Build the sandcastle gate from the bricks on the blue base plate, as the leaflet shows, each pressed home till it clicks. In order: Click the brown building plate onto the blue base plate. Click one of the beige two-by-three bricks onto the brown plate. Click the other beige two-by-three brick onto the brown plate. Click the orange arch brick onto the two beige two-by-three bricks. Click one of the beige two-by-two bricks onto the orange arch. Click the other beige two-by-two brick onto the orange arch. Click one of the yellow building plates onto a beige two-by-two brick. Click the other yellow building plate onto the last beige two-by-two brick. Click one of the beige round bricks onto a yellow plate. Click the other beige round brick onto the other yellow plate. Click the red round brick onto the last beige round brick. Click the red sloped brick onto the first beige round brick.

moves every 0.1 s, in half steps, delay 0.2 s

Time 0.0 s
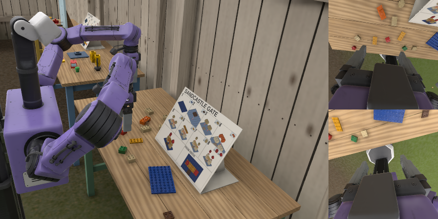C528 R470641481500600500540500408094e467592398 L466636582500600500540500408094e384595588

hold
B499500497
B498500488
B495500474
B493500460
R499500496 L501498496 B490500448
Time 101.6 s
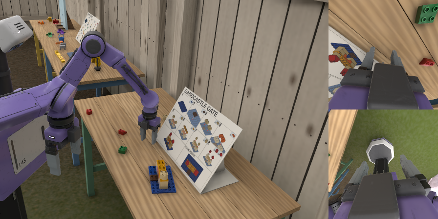C528 R436641421500600500472500404094e380592359 L491699546500600499409500540048e433583537

L504492629502454501500
L520490626502452501500
L538488623502452501500
L551488621502452501500
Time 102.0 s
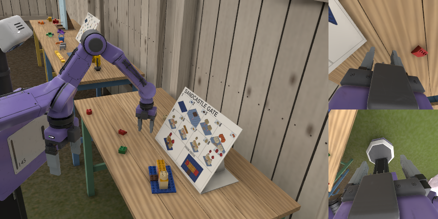C528 R436641421500600500472500404094e380592359 L488698569500600500401500513048e434585545

L564488615500452500500
L573488610501454498500
L577490603501454498500
L578494595503456499500
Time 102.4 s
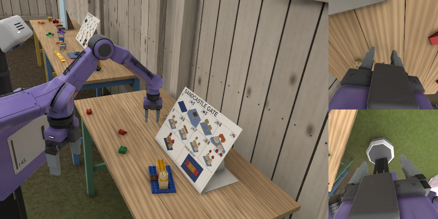C528 R436641421500600500472500404094e380592359 L497696590499600499401499483048e442594553

L568504576503462499500
L555512554501472498500
L532512529501484498500
L517504513501492498500
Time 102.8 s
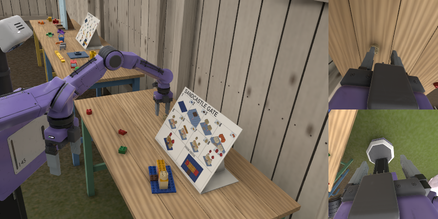C528 R436641421500600500472500404094e380592359 L510695606499600500409500458048e449609560

hold
hold
L501500498
L501502498
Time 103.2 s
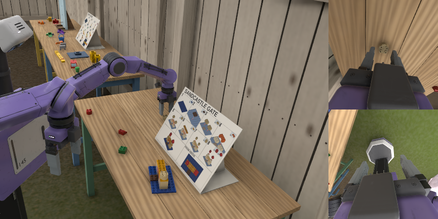C528 R436641421500600500472500404094e380592359 L513696609500600500412500453048e451612561

L499512497
L499522496
L499532497
L499534497e511516498
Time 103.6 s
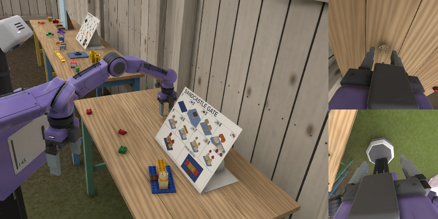C528 R436641421500600500472500404094e380592359 L513697609500600500412500453048e451612561

L500528500
L500518500
L500508500
hold
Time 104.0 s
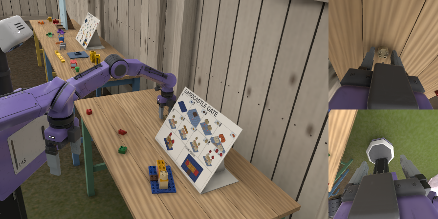C528 R436641421500600500472500404094e380592359 L513703609500600500411500454048e452615561

hold
L500500500500500500460
L501500498500500500460
L501500498500500500460
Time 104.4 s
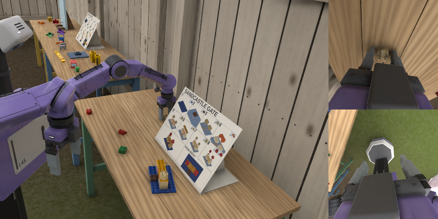C528 R436641421500600500472500404094e380592359 L513704609500600500411500454048e452615561

L500500500500500500490
L500500500500500500490
L500500500500500500490
hold
hold
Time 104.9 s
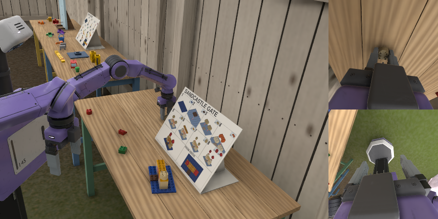C528 R436641421500600500472500404094e380592359 L513704608500600500411500454030e452615561

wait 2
L496478494
L490458481500504500500
L477444453500506500500
L459448425499508502500
L448460402499510502500
L442472389499510502500e460412430
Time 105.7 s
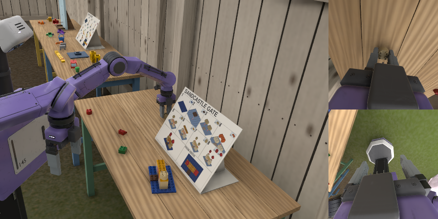C528 R436641421500600500472500404094e380592359 L511697604501600500410501456030e449604556

L443482383499512502500e459422425
L443484381499510502500e459432425
L450480380499510502500e456440428
L458476376499510502500e454448428
